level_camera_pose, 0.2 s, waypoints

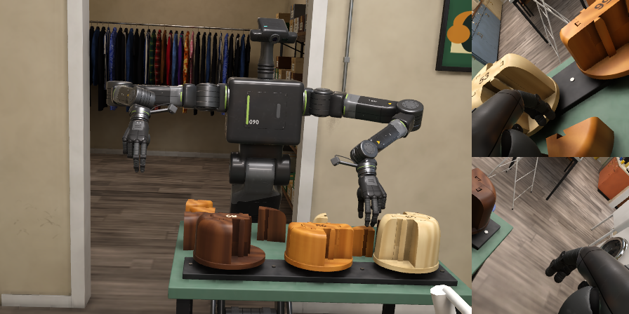R -278 360 1592, 0 100 0, 5 0 -100, 70, tips 15 4 125, 24 89 126, 7 89 125, -9 40 66, -22 39 60. L 440 502 1598, 1 100 -2, -11 2 99, 68, tips 15 -5 124, 24 -89 126, 6 -89 125, -10 -40 66, -21 -39 60. Base. Camera 623, 1 20 98, 100 -5 0
R430590648500600500505500400070t500500500i500500500m500500500r500500500l500500500 L610626650501600498489502599068t500500500i500500500m500500500r500500500l500500500 B500500500

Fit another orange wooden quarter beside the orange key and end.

Rr500499499 L610626650501600499489501599069m500499500
